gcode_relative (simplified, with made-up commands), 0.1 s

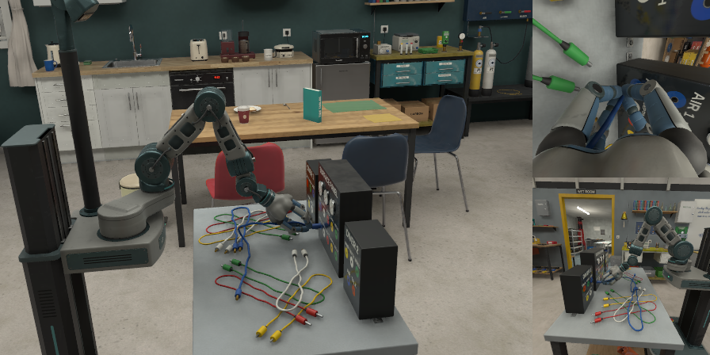R 643 120 63, 75 1 -66, 48 -70 53, 2, tips 0 -9 157, 12 0 158, 0 12 157, -9 0 157. Base. Camera 349 -1524 862, 9 93 -35, 99 -11 -3

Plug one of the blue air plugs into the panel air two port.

G91 G1 X-4.9 Y0.9 Z0.2 A0.0 B0.0 C0.0 S0.0
M100 (thumb) 0.0 -2.4 2.2
M100 (index) 2.4 0.0 3.5
M100 (middle) 0.0 2.1 2.6
M100 (ring) -2.1 0.0 2.7
